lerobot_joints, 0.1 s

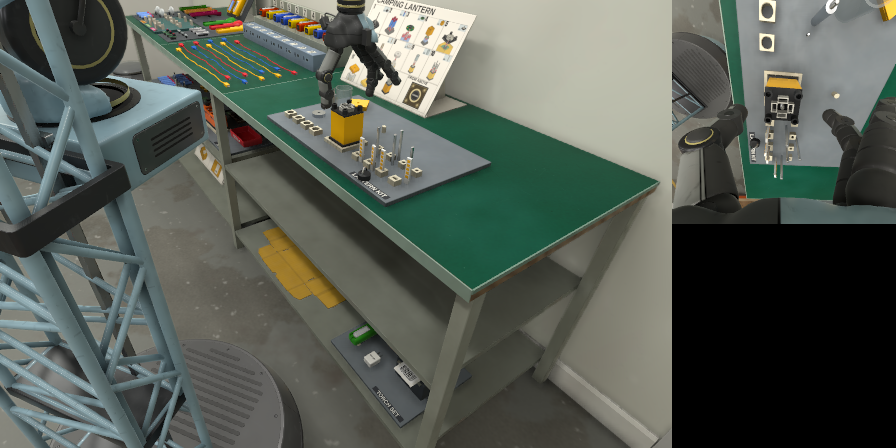R joints 16 30 -6 117 7 31 6, 601 -206 943, 2 0 -100, 84 -55 2, 106, tips 0 -64 179, 30 122 160, 0 66 181, -30 125 156. Torso joints 537. Camera -335 -523 1288, 75 27 -60, 36 -93 2
{"j1.pos": 16.1, "j2.pos": 30.4, "j3.pos": -6.0, "j4.pos": 117.4, "j5.pos": 6.7, "j6.pos": 31.3, "j7.pos": 6.2, "grip.pos": 70, "thumb_x.pos": 0.0, "thumb_y.pos": -63.6, "thumb_z.pos": 179.2, "index_x.pos": 30.3, "index_y.pos": 121.6, "index_z.pos": 159.7, "middle_x.pos": 0.0, "middle_y.pos": 66.2, "middle_z.pos": 181.5, "ring_x.pos": -30.3, "ring_y.pos": 125.3, "ring_z.pos": 156.3, "t1.pos": 536.7}

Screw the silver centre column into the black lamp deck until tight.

{"j1.pos": 18.2, "j2.pos": 29.7, "j3.pos": -3.0, "j4.pos": 116.5, "j5.pos": 4.0, "j6.pos": 32.8, "j7.pos": -2.0, "grip.pos": 73, "thumb_x.pos": 0.0, "thumb_y.pos": -62.6, "thumb_z.pos": 176.2, "index_x.pos": 30.3, "index_y.pos": 124.0, "index_z.pos": 156.7, "middle_x.pos": 0.0, "middle_y.pos": 69.2, "middle_z.pos": 178.5, "ring_x.pos": -30.3, "ring_y.pos": 124.4, "ring_z.pos": 157.1, "t1.pos": 536.7}
